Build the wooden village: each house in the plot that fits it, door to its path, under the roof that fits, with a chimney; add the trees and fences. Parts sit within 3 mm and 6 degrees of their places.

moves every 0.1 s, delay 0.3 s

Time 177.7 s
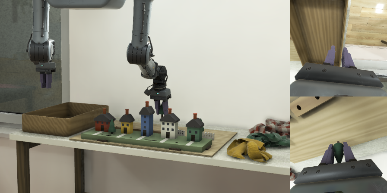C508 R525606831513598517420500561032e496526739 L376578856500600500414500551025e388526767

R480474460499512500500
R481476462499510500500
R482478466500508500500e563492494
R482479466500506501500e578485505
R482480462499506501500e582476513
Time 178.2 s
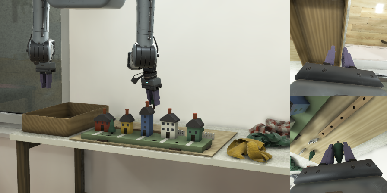C508 R514590810517598513439500580032e503526720 L376578856500600500414500551025e388526767

R482482458499506500500e572471514
R480484455499505500500e556470514
R477489453499504501500e541475517
R476496452499504501500
R479508455
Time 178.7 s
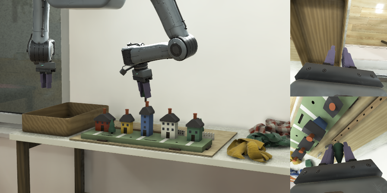C508 R504578790519598512450499587032e543516722 L377578856500600500414500551025e388526767

R482524462499502500500
R485537470
R489542481500501501500
R494545488e466513438
R497548491e465508446
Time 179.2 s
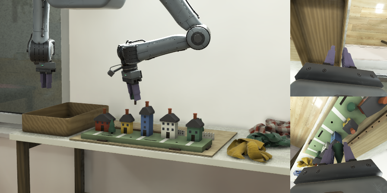C508 R492581767519598510455500589032e555508730 L377578856500600500414500551025e388526767

R500546497e467506462
R500535498500500500500e476504478
R501523500
R501511501
hold
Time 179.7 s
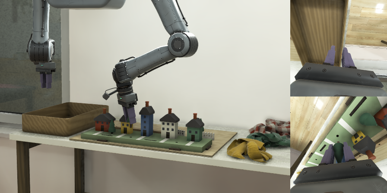C508 R488606760519598509456500590032e536515704 L376578856500600500414500551025e388526767

hold
hold
hold
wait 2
R500503500
R500507500
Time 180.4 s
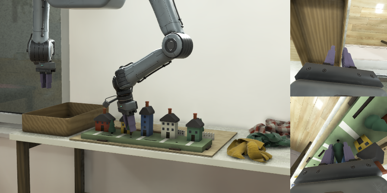C508 R488612760519598509456500590032e532516701 L376578856500600500414500551025e388526767

R499509499
R499508499
R500505500
hold
R500500500
hold
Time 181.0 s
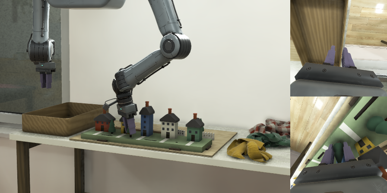C508 R488615760519598509456500590032e530517701 L376578856500600500414500551025e388526767

R500501500
R500504500
R500507500500500499510
R500506500
hold
hold
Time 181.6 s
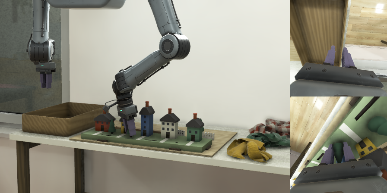C508 R488617760519598509456500590032e530517701 L376578856500600500414500551025e388526767

hold
hold
hold
hold
hold
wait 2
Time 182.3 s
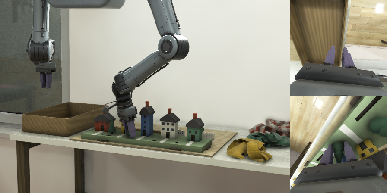C508 R488618760520598509456501590042e529517702 L376578856500600500414500551025e388526767

hold
hold
hold
hold
hold
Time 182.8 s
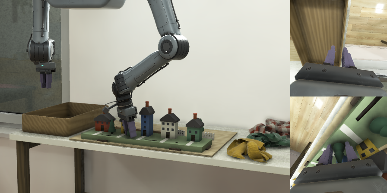C508 R488618760520598509456501590042e529517702 L376578856500600500414500551025e388526767

hold
hold
hold
hold
R498489499
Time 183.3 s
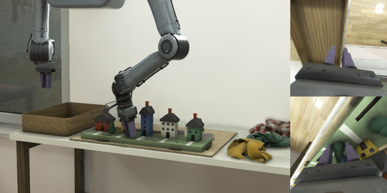C508 R488618760520598509456501590042e529517702 L376578856500600500414500551025e388526767

R496477498
R495465499
R496458500e525497523
R498464499500500500500
R501475499
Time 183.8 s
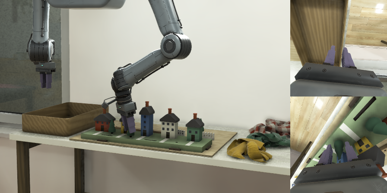C508 R487611759520598509456501590042e531517702 L376578856500600500414500551025e388526767

R500487499
hold
R500500500
hold
B499501500
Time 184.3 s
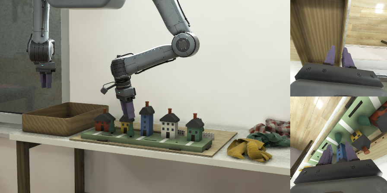C508 R486597759519598509456500590042e541515713 L376578856500600500414500551025e388526767

B490501500
B475500500
B462500500
B456500500
B459501500
B470501500
